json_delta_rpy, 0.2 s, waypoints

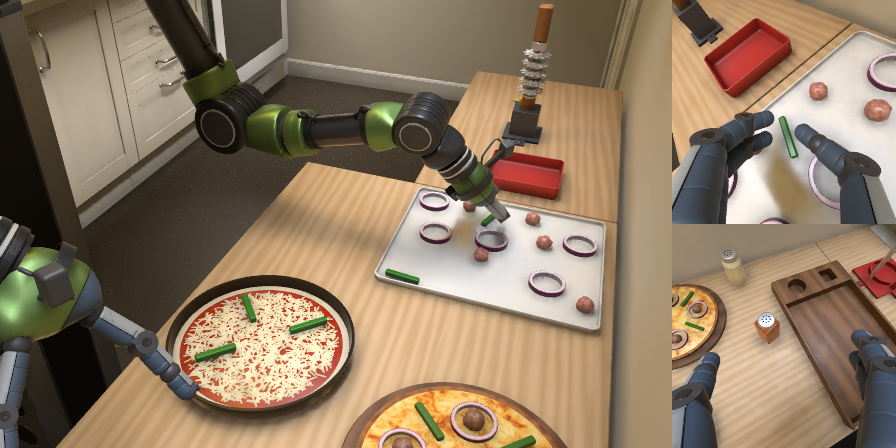R 472 -453 1027, 58 -35 -74, -42 -90 10, 126, tips 0 -75 146, 12 74 147, -12 74 147. L 714 268 852, 32 66 -68, 67 -66 -32, 21, tips 0 20 146, 12 -18 147, -12 -18 146. Base. Camera 741 -688 1439, -26 78 -57, 95 32 0

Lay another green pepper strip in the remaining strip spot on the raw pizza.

{"right": {"position": {"x": 0.2, "y": 0.0, "z": -0.1}}, "left": {"position": {"x": 0.2, "y": 1.4, "z": -13.7}, "rotation": {"roll": 0.0, "pitch": 0.1, "yaw": 0.5}, "thumb": {"thumb_x": 0.0, "thumb_y": -0.5, "thumb_z": -0.6}, "index": {"index_x": 0.0, "index_y": 0.3, "index_z": -0.6}, "middle": {"middle_x": 0.0, "middle_y": 0.1, "middle_z": 0.0}}}
